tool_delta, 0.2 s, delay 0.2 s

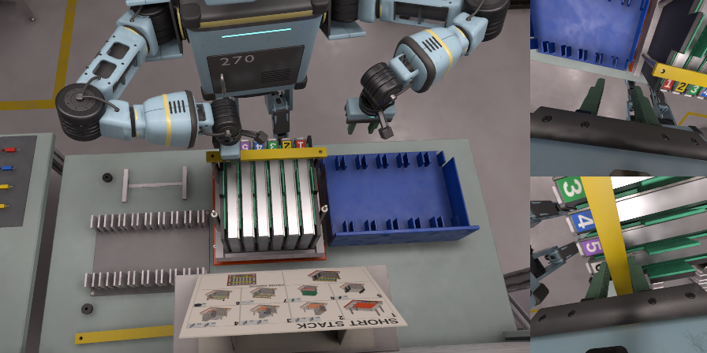R -76 1083 494, 5 100 0, 5 0 -100, 30. L 263 996 531, 0 100 0, -100 0 -4, 44. Base. Camera 2119, 1 93 37, 100 -1 0

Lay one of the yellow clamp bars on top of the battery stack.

R500500509500501500470 L500500500 B500500500
